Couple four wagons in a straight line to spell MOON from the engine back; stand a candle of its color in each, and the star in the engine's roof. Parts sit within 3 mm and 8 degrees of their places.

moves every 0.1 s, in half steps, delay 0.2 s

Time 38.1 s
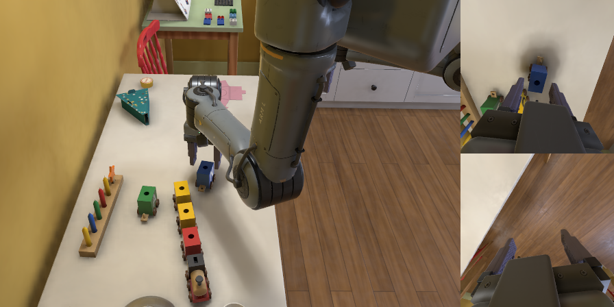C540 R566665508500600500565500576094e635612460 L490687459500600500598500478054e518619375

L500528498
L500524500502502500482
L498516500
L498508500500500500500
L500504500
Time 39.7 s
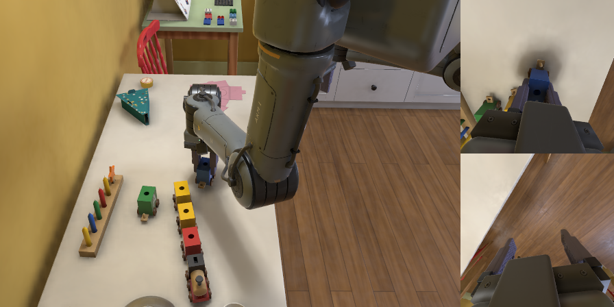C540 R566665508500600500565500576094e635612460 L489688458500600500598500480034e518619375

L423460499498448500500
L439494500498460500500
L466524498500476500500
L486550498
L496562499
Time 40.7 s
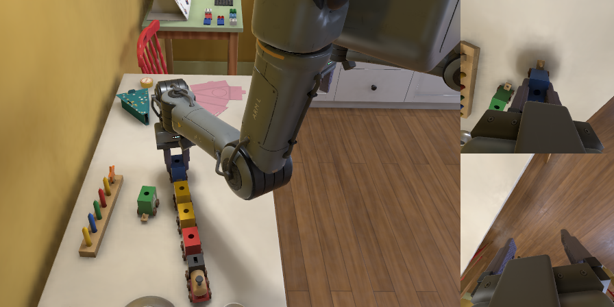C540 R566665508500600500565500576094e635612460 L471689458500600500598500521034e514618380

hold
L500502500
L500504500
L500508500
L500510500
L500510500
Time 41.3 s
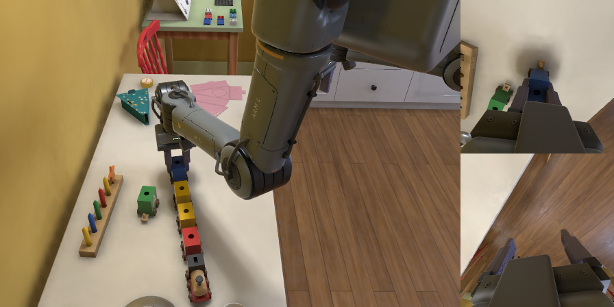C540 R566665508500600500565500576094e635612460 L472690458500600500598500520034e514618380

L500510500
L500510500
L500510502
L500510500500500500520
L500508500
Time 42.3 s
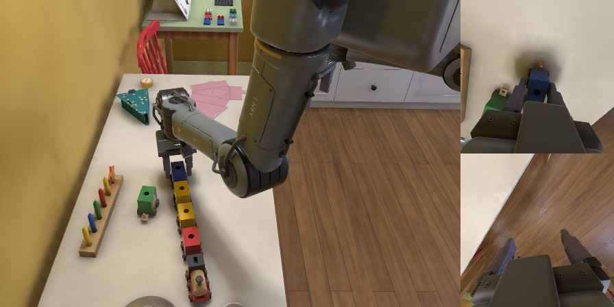C540 R566665508500600500565500576094e635612460 L472695458500600500598500520054e512618381

hold
L500480500
L500458500
L500436500
L498426498
L488442486500502500500
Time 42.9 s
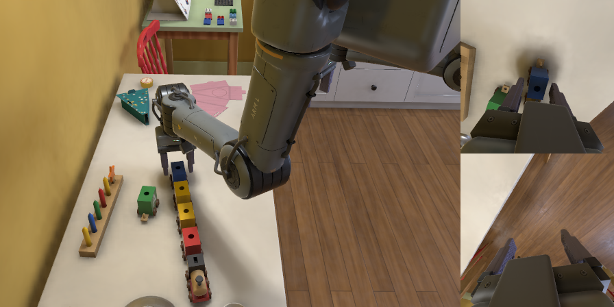C540 R566665508500600500565500576094e635612460 L472688458500600500598500521054e515618380

L471466471500506500476
L450486451498510500500
L434496434500510500500
L424500424500512500500
L421500419500514500500
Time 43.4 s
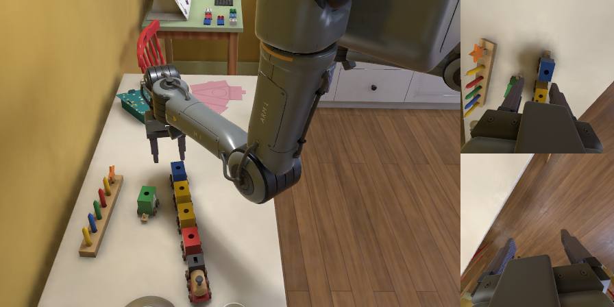C540 R566665508500600500565500576094e635612460 L463677450500600500599500515050e517619378

L417500418500514502500
L419500419500514502500
L419500417498514500500
L422500422498514500500
L431502431500512502500
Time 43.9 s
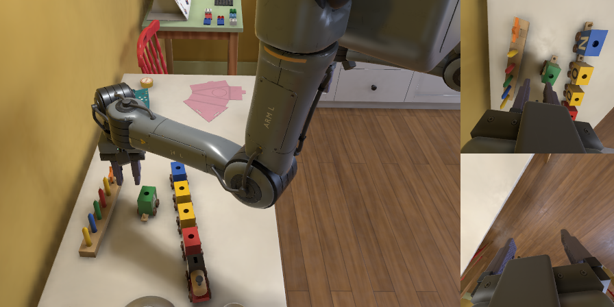C540 R566665508500600500565500576094e635612460 L441677428500600500600500502030e513618377

L445504444500508502500
L465512466500504500500
L482516485500502500500
L495512495
hold
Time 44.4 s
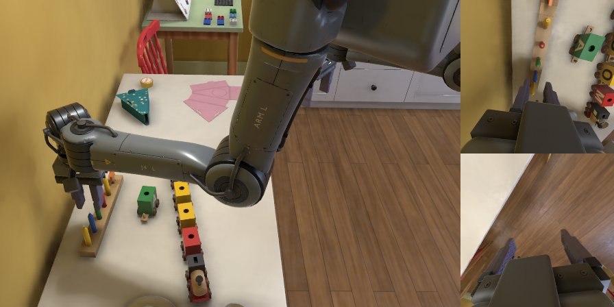C540 R566665508500600500565500576094e635612460 L427679413500600500600500494030e506617375

hold
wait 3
L500500502
hold
hold
hold
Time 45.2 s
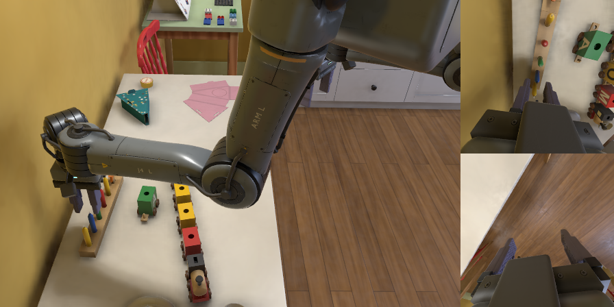C540 R566665508500600500565500576094e635612460 L426680413500600500600500494030e506617375

L500508500
L500520500
L500532498
L500538498
L502538498
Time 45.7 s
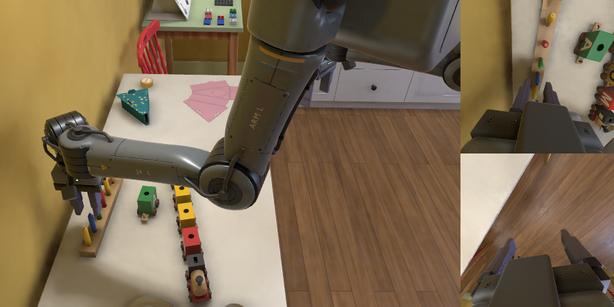C540 R566665508500600500565500576094e635612460 L426683413500600500600500494030e505617374

L500534500500500500481
L500524500
L500512502
hold
L500502500
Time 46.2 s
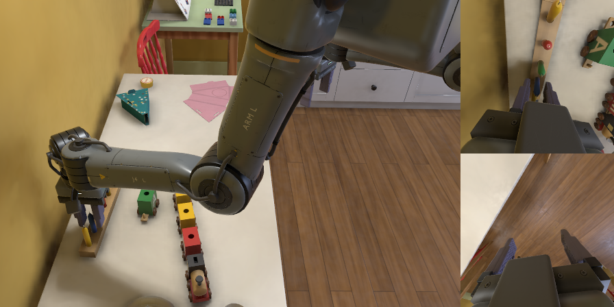C540 R566665508500600500565500576094e635612460 L426692413500600500600500494030e502616371

L500500500500500500489
hold
L500500500
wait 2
L500480500
L500458500
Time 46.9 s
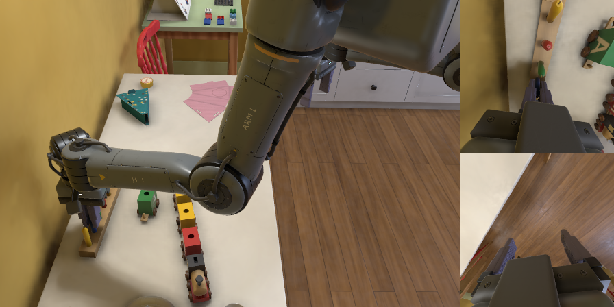C540 R566665508500600500565500576094e635612460 L426692413500600500600500494011e502616371

L500434500
L504416503
L512416514
L527428529
L548454549
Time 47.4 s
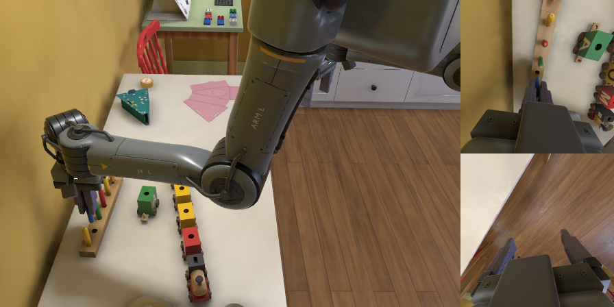C540 R566665508500600500565500576094e635612460 L427676413500600500600500494011e508617378

L568482567
L578498578
L581500581
L581500581
L581500583
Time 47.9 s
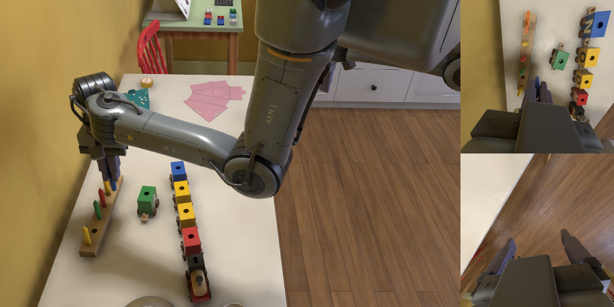C540 R566665508500600500565500576094e635612460 L443668430500600500600500494011e517618381

L581504583
L579512581
L569532569
L554548554
L533544534
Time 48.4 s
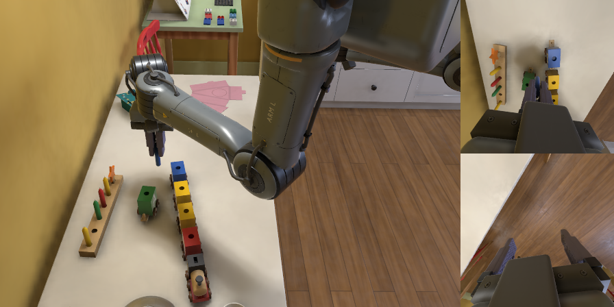C540 R566665508500600500565500576094e635612460 L465670452500600500600500494011e518618381

L515526517
L505512507
hold
hold
hold
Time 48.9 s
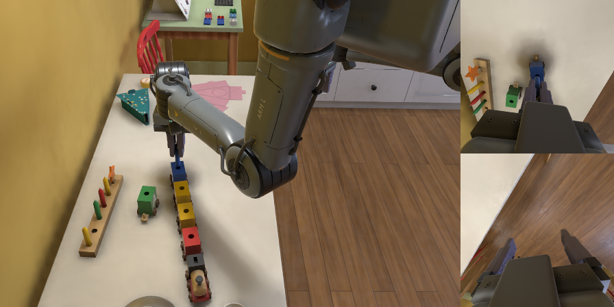C540 R566665508500600500565500576094e635612460 L472678459500600500600500494011e516618381

L500502500
L500504500
L500506500
L500510500
L500512500
L500510500
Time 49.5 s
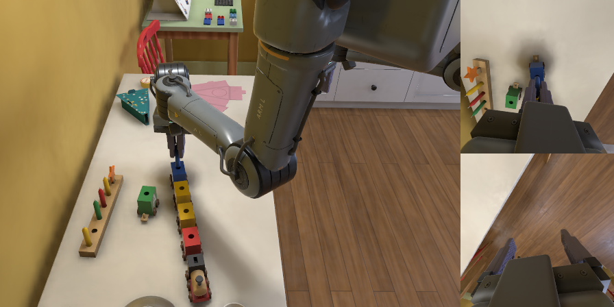C540 R566665508500600500565500576094e635612460 L472679459500600500600500494011e515618381

L500510500
L500512500
L500514498
L500514498
L500516500
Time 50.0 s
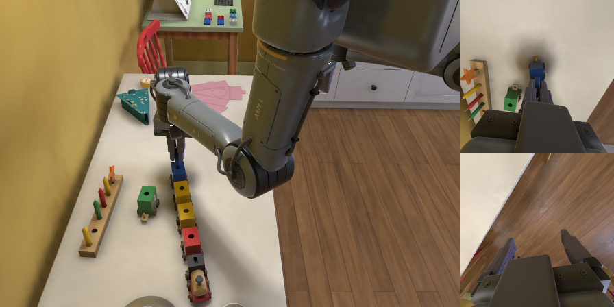C540 R566665508500600500565500576094e635612460 L472681459500600500600500494011e514618381

L500514500
hold
hold
L500504500500500500510
L500500500500500500515
hold
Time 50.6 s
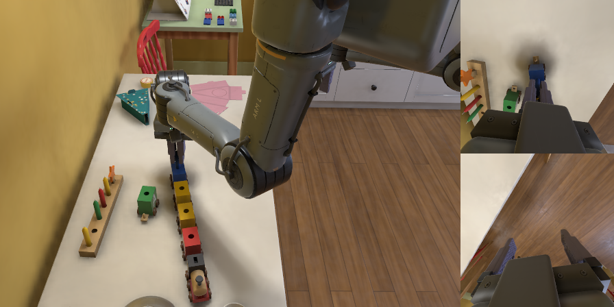C540 R566665508500600500565500576094e635612460 L472683459500600500600500494011e514618381

hold
hold
hold
hold
L500480498
L500458498
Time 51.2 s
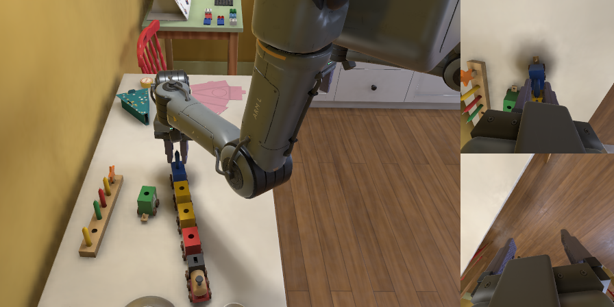C540 R566665508500600500565500576094e635612460 L472683459500600500600500494026e514618381

L502438500
L498428500
L479444494
L456468484500500500504
L422486472
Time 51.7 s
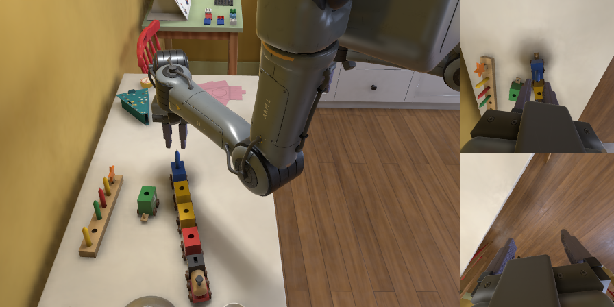C540 R566665508500600500565500576094e635612460 L470668458500600500600500494026e519618384

L393498461
L378514454
L376530454
L391550459
L412560468
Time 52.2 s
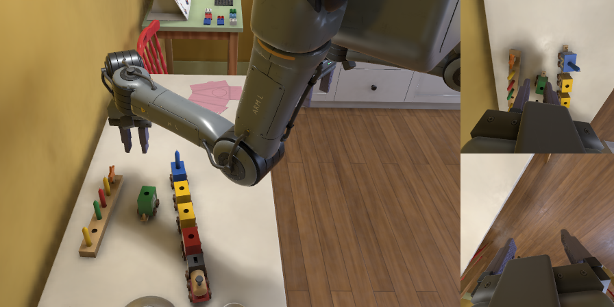C540 R566665508500600500565500576094e635612460 L442670447501600500600499494030e507616387

L445548478
L473528489500500502500
L492514497
hold
hold
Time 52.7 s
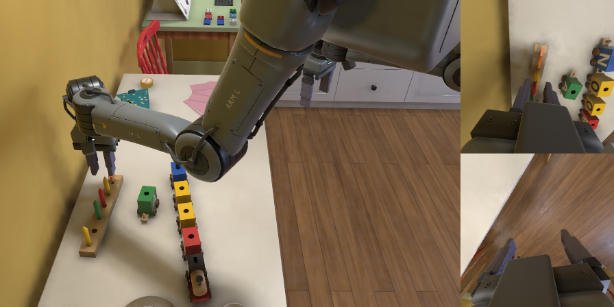C540 R566665508500600500565500576094e635612460 L428680442500600500600500493030e495613386

hold
L500508500
L500520500
L500532502
L502538500
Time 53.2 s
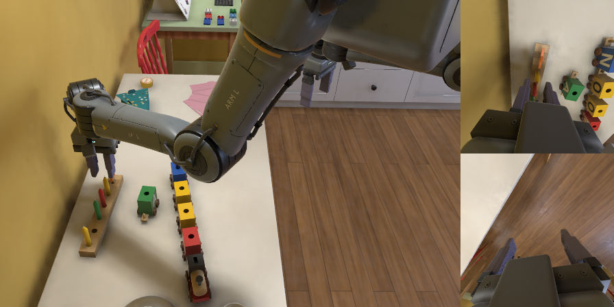C540 R566665508500600500565500576094e635612460 L428681442500600500600500493030e495613385

L500538500
L500534500500500500481
L500522502
L500512500
L500506500
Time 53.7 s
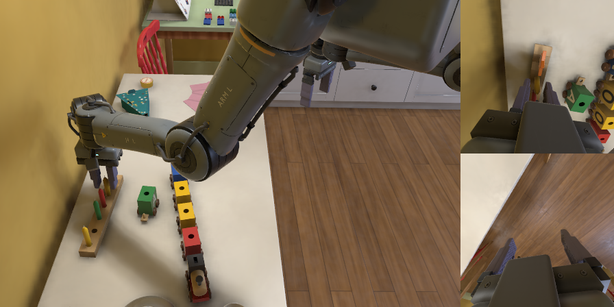C540 R566665508500600500565500576094e635612460 L428691442500600500600500493030e491612385

hold
hold
L500500500500500500494
hold
hold
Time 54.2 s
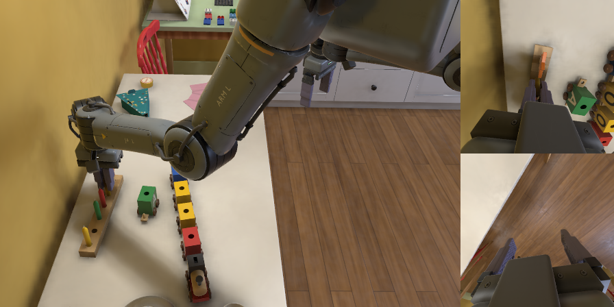C540 R566665508500600500565500576094e635612460 L428692442500600500600500493011e491612385

hold
L500480500
L500458500
L500438500
L504426501
L523440498
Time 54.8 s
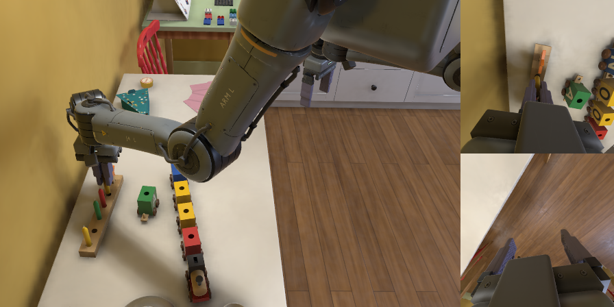C540 R566665508500600500565500576094e635612460 L428686442500600500600500493011e493612385

L549466496
L587486493
L617498492
L634502491
L636502491
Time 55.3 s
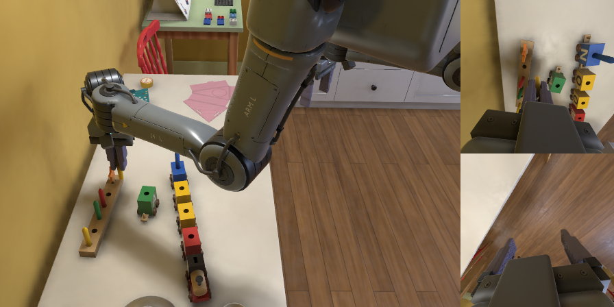C540 R566665508500600500565500576094e635612460 L446674441500600500600500493011e511617381

L619504492
L594506494
L560512496
L529518499
L508514499
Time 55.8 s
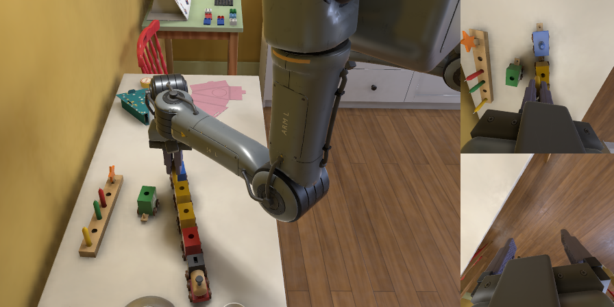C540 R566665508500600500565500576094e635612460 L473675439500600500600500493011e527619370

hold
hold
hold
L500502500
L500504500
L500508500
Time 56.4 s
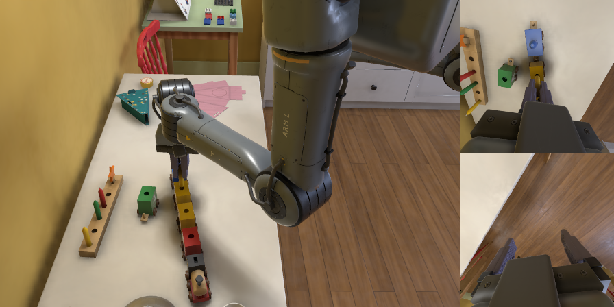C540 R566665508500600500565500576094e635612460 L476678439500600500600500493011e527619368

L500510500
L500510500
L500510500
L500510500
L500512500
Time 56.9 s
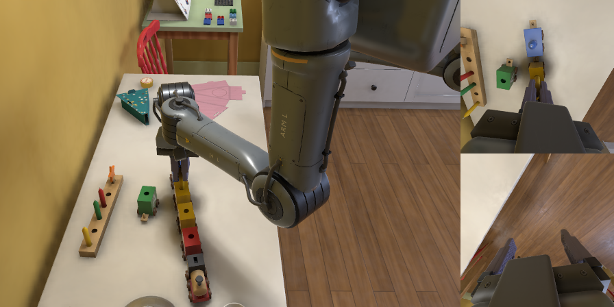C540 R566665508500600500565500576094e635612460 L476680439500600500600500493011e526619367

L500512500
L500514500
L500514500
L500510500
L502506500
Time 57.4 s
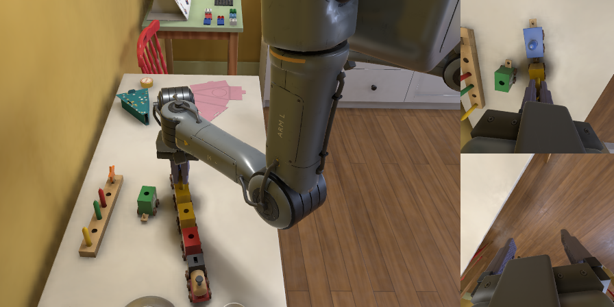C540 R566665508500600500565500576094e635612460 L475683439500600500600500493011e525619366

hold
hold
L502502500500500500510
L502500500500500500515
hold
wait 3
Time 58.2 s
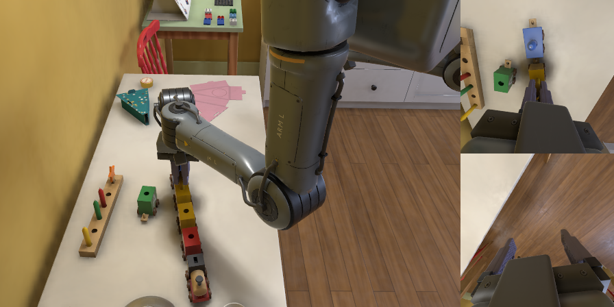C540 R566665508500600500565500576094e635612460 L476683439500600500600500494020e525619366

hold
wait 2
L500480500
L500458500
L500438502
L496428499
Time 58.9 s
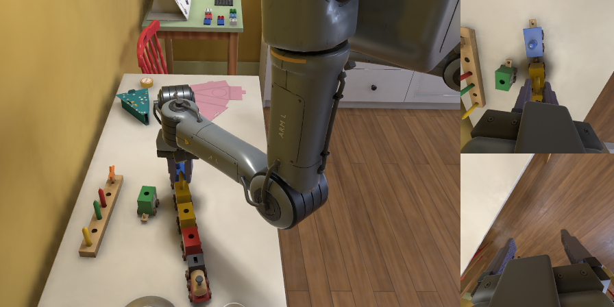C540 R566665508500600500565500576094e635612460 L476680439500600500600500493026e526619366

L482444487
L462470471500500500504
L432488450e499498526
L408496433
L395500425
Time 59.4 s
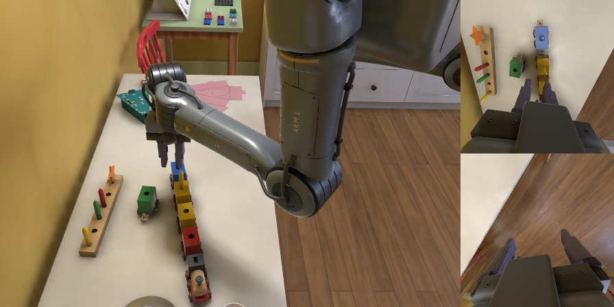C540 R566665508500600500565500576094e635612460 L470666435500600500600500493026e532619372

L390502420
L387514417
L388528420
L403548430
L422560444
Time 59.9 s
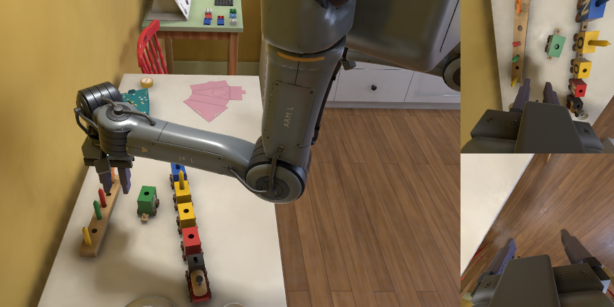C540 R566665508500600500565500576094e635612460 L438670411501600500600499494030e519618379

L452548463
L475528481
L491514494
hold
hold
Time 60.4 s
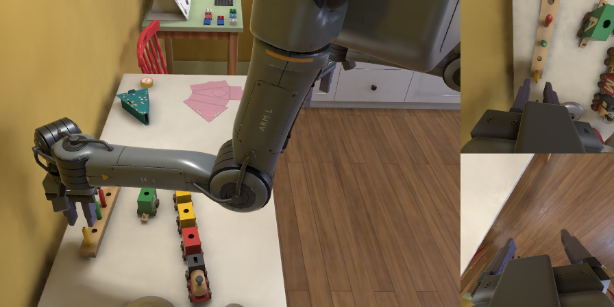C540 R566665508500600500565500576094e635612460 L426680403500600500600500493030e508618374

hold
L500510500
L500520500
L500532498
L500538498
L502538500
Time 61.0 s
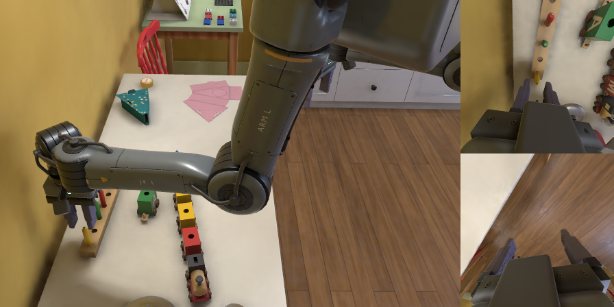C540 R566665508500600500565500576094e635612460 L426683403500600500600500494030e507617371

L500534500500500500481
L500524500
L500512502
hold
hold
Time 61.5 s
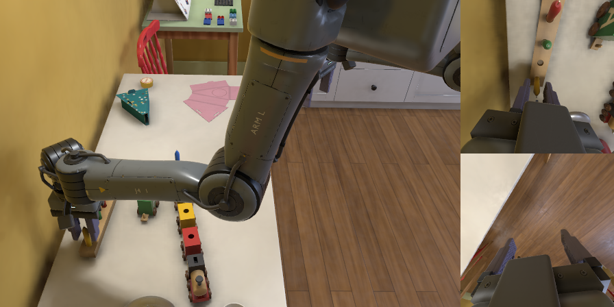C540 R566665508500600500565500576094e635612460 L426691402500600500600500494030e505617368

L500500500500500500487
hold
hold
hold
L500482500
L500458500
